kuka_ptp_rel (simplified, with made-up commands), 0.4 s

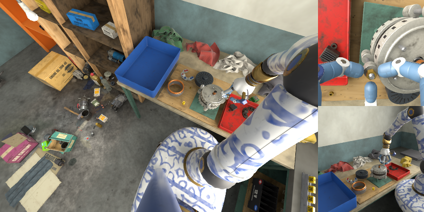R joints -16 18 -24 117 19 52 -87, 438 4 137, -4 14 -99, 39 91 12, 23, tips 0 -19 132, 17 9 132, -17 9 133. Torso joints 510. Base. Camera -8 179 710, 35 19 -91, 48 -88 0

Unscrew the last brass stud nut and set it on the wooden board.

PTP_REL {A1 -6.52, A2 0.62, A3 -7.75, A4 0.34, A5 3.14, A6 0.53, A7 48.29}
GRIP(23.1)
